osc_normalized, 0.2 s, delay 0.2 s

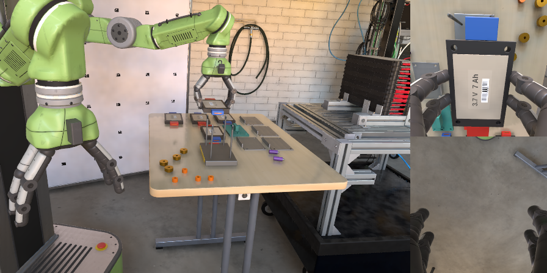R 411 -423 839, 0 0 -100, 61 79 0, 126, tips 18 -74 147, 18 74 147, -18 74 147, -18 -74 147. L 556 162 869, 1 0 -100, -96 -29 0, 74, tips 19 46 147, 18 -44 146, -18 -44 146, -18 46 147. Base. Camera 678 -811 1099, -14 93 -33, 98 17 5

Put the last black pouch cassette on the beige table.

[-0.001, 0.003, 0.002, 0.000, 0.000, 0.000, -1.00, 0.000, 0.000, 0.000, 0.000, 0.000, 0.000, 0.000, 0.000, 0.000, 0.000, 0.000, 0.000, -0.223, 0.238, -0.076, -0.005, 0.009, 0.021, 0.06, 0.000, 0.000, 0.000, 0.000, 0.000, 0.000, 0.000, 0.000, 0.000, 0.000, 0.000, 0.000, 0.000, 0.000, 0.000]
